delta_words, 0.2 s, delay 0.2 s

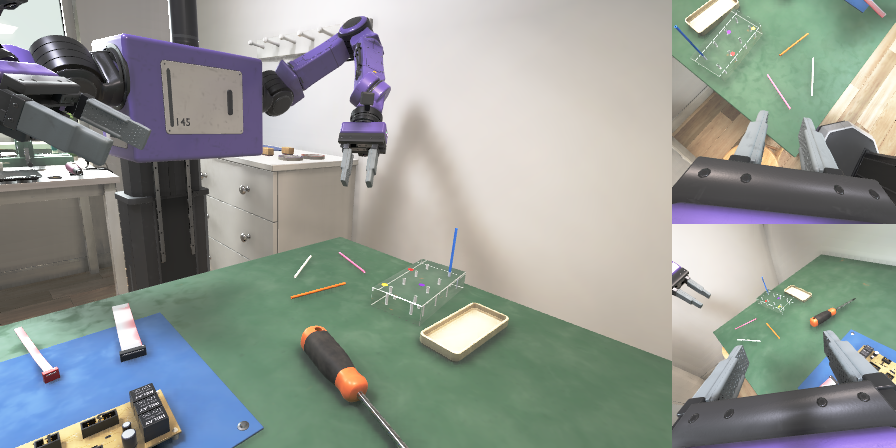R -243 40 420, 88 46 12, 11 6 -99, 94. L 49 122 738, -12 82 -57, -96 5 27, 40. Camera 267, 1 29 96, 100 -5 0

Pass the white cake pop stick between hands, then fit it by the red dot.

R left 1 tipaway 0 L left 66 down 40 near 66 tipaway 13 ccw 4 tipright 1 close 9
